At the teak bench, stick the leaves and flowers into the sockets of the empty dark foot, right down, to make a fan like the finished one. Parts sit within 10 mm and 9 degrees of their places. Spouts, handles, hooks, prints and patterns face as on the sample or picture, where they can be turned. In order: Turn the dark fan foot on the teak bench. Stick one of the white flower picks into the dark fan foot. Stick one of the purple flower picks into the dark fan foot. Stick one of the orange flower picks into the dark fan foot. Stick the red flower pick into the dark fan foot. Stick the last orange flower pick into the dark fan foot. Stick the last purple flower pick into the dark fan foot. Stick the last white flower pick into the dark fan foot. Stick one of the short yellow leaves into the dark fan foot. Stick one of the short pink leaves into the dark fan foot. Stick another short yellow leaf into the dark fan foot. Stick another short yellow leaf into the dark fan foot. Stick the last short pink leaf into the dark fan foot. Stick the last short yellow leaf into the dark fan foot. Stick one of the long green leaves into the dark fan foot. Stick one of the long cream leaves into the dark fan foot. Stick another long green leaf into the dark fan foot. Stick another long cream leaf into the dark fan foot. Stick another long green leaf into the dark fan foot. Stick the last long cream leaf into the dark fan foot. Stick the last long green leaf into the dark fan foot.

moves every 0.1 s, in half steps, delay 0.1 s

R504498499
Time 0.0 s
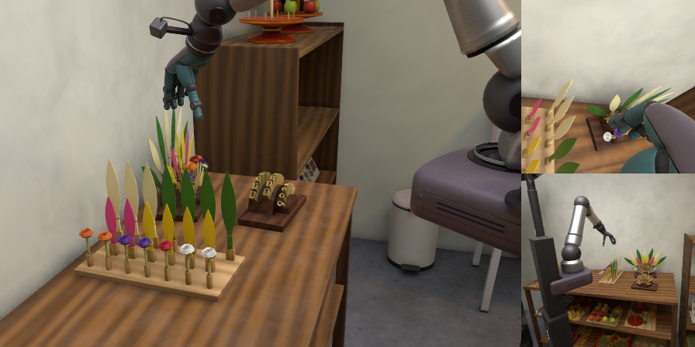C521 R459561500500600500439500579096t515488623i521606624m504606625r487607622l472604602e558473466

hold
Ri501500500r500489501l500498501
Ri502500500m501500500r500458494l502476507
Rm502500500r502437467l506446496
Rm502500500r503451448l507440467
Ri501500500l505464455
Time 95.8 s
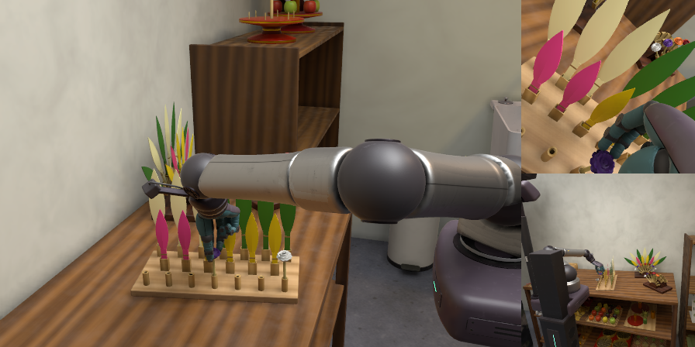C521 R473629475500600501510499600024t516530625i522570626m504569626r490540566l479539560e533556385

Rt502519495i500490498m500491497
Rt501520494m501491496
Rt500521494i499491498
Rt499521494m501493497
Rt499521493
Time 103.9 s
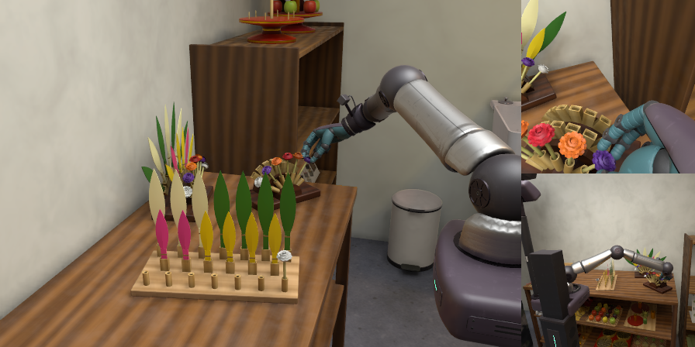C521 R535624605447578465445500583017t511536625i523568626m503568625r490540566l479539560e575556518

R521444512t501486499i500510499m500511500
R515442507t502483499i500507499m501510500
R508454501t503488499i501500499m502503500
R504468499m502496500
Rm502494500
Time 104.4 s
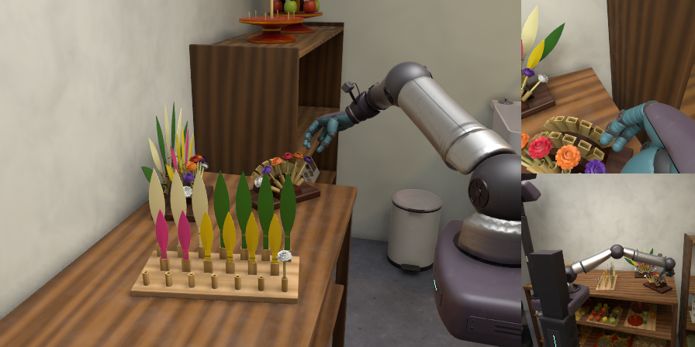C521 R538615607448578465444500583042t513521624i523577625m504579625r490540566l479539560e577553518

hold
Ri500499500
hold
hold
B500495500
B500483500
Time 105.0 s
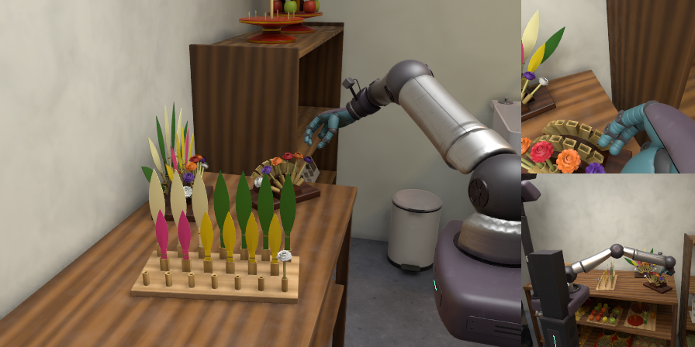C521 R539613607448578465444500583039t514520624i524574625m506573625r490540566l479539560e578553518

B501468500
B501457500
B501455500
R502498499 B501462500
B501478500
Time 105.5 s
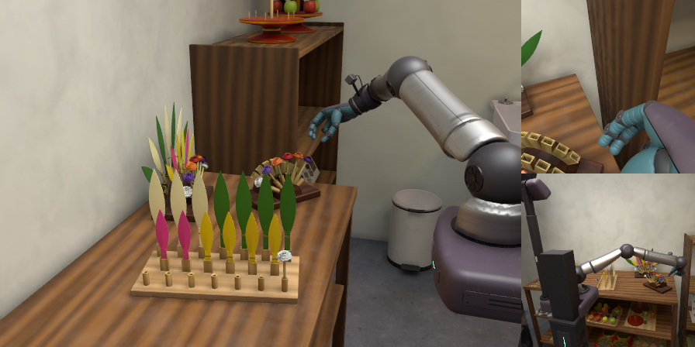C521 R544613625447578465444500583039t514520624i524573625m506573625r490540566l479539560e582553534

hold
hold
hold
hold
hold
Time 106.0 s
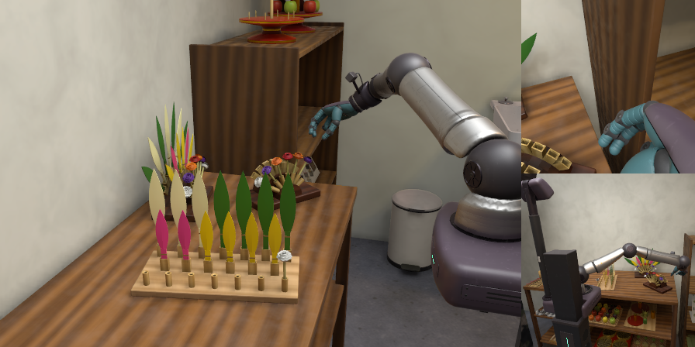C521 R544612627448578465444500583039t514520624i524573625m506573625r490540566l479539560e583552538

hold
hold
hold
R501488487
R503478473500502500500
R503470442499510496500
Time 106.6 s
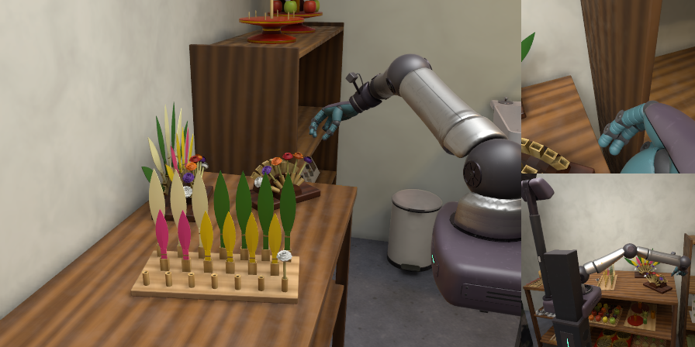C521 R544613627448578465444500583039t514520624i524573625m506573625r490540566l479539560e583552539

R503470412499518491500
R503476387498528484500
R503482377498536480500e438370379
R505488376495540476500
R506490380495542476500
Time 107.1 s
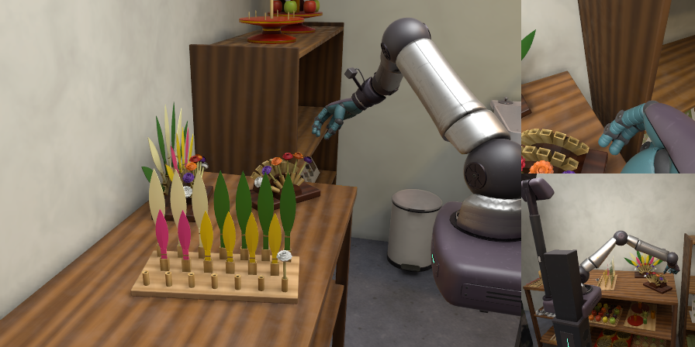C521 R545608611448581472457504590039t514520624i524573625m506573625r490540566l479539560e575529523

R507490382495544476500
R505490383497544475500
R505488383497544475500
R505490383496544473500e476448360
R503490384495544476500e470462359
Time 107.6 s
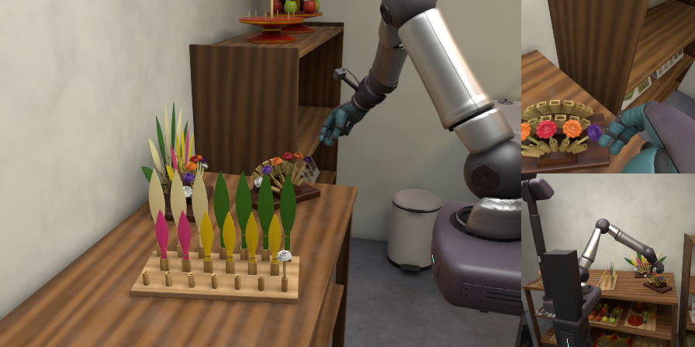C521 R545606587456588485488511599039t514520624i524573625m506573625r490540566l479539560e567510495

R502490386495544476500e466478357
R500490390497544475500e462492357
R498492391497544475500e448510355
R495494393497544475500e425538347
R492494393497544475500e408570337
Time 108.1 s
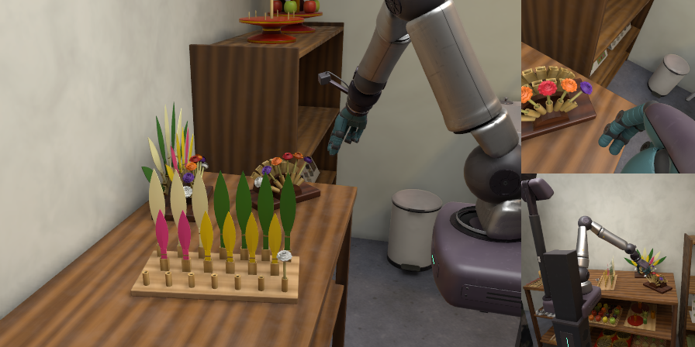C521 R546605564468594494521514597039t514520624i524573625m506573625r490540566l479539560e561505466

R489492392497544475500e403598333
R486492392500546476500e413614336
R484494391500546476500e429622349
R479496392500546476500e448622365
R474500388497546475500e465618382
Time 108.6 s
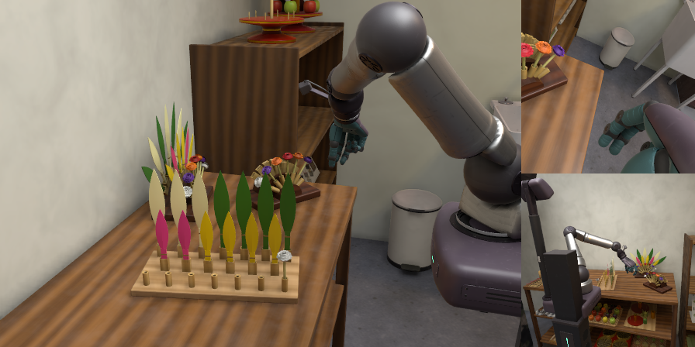C521 R544605541483599500552509585039t514520624i524573625m506573625r490540566l479539560e544523433

R467504386497544475500e479610399
R461510380498536480500e500594407
R452516374498528484500e518576411
R444520373e534560414
R435526374e542550421
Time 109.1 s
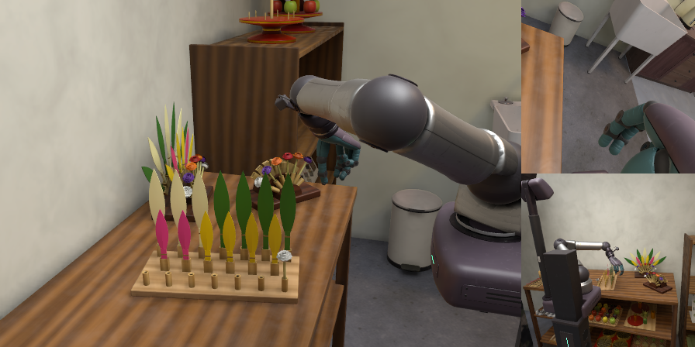C521 R538607517498600501575501567039t514520624i524573625m506573625r490540566l479539560e541544411

R427530378499504498500e542544431
R421534382e537542442
R417536384e531540453
R417538387e526538461
R422540394e521538468
